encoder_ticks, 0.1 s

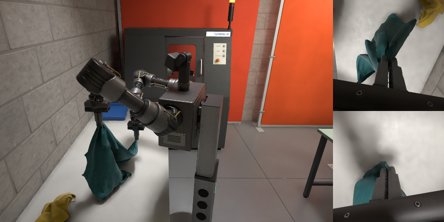R joints 98 12 -111 123 -70 -4 97, 392 -97 157, 0 1 -100, -98 -21 0, 2. L joints 146 38 -121 124 -72 39 96, 410 275 437, 0 0 -100, 96 26 0, 4. Torso joints 801. Base. Camera -222 1132 934, 28 -88 -39, -95 -31 1
3158,2186,787,3450,1256,1999,3153,2,3715,2482,677,3461,1224,2495,3135,4,801,0,0,2048

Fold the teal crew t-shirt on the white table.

3203,2229,806,3477,1247,2046,3142,0,3734,2476,658,3452,1232,2508,3114,6,802,0,0,2048
